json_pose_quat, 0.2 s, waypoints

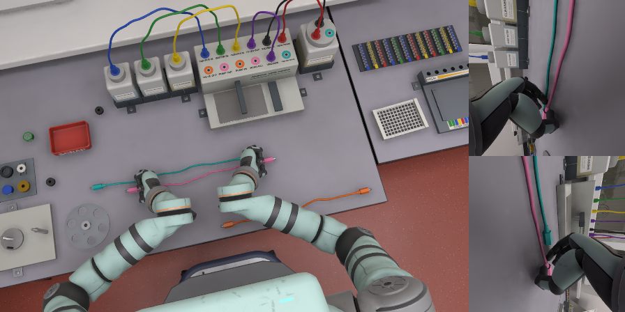R 432 -151 731, 1 -62 -79, 100 1 1, 5, tips 14 26 90, 15 52 91, 5 37 63. L 430 180 732, 2 61 -79, -100 4 0, 6, tips 15 -26 90, 15 -53 92, 6 -37 63. Base. Camera 188 -15 1801, 25 -6 -97, -22 -98 0
{"right": {"position": [0.432, -0.151, 0.731], "rotation": [0.234, 0.666, 0.670, -0.228], "gripper": 0.005, "thumb": [0.014, 0.026, 0.090], "index": [0.015, 0.052, 0.091], "middle": [0.005, 0.037, 0.063]}, "left": {"position": [0.430, 0.180, 0.732], "rotation": [0.234, -0.656, 0.681, 0.225], "gripper": 0.006, "thumb": [0.015, -0.026, 0.090], "index": [0.015, -0.053, 0.092], "middle": [0.006, -0.037, 0.063]}, "base": [0.000, 0.000, 0.000]}

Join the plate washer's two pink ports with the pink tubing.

{"right": {"rotation": [0.233, 0.666, 0.671, -0.229], "gripper": 0.006}, "left": {"position": [0.430, 0.181, 0.730], "rotation": [0.233, -0.656, 0.681, 0.225], "gripper": 0.004, "thumb": [0.014, -0.028, 0.089], "index": [0.015, -0.050, 0.091], "middle": [0.006, -0.037, 0.062]}}
